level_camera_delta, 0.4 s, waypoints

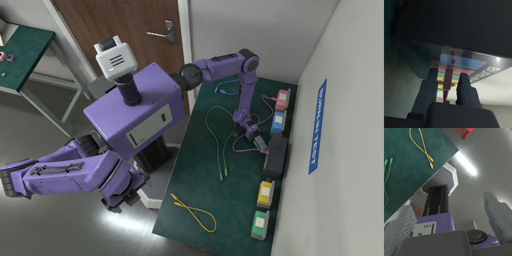R -195 752 160, 0 100 0, -76 0 -65, 94. L 297 1323 507, 46 0 -89, 0 -100 0, 28. Base. Camera 1381, -4 90 43, 100 5 0

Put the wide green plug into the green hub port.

R500500500 L495498510 B500500500
